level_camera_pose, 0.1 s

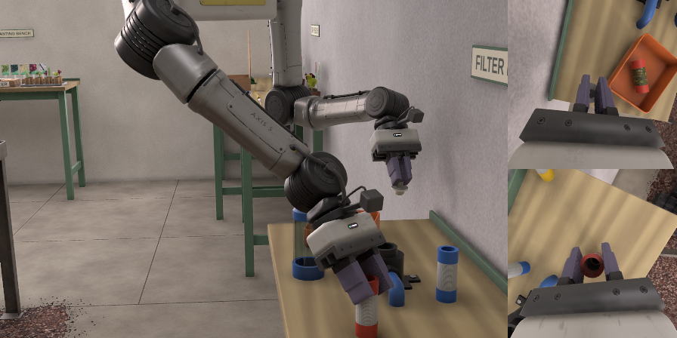R 155 372 871, 40 77 -50, -78 0 -63, 30. L 303 332 1360, 8 80 -59, -99 0 -13, 12. Camera 445, 0 22 98, 100 2 0
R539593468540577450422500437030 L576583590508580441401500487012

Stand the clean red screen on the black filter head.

R539592468540577450422500437018 L576583590508580441401500487000
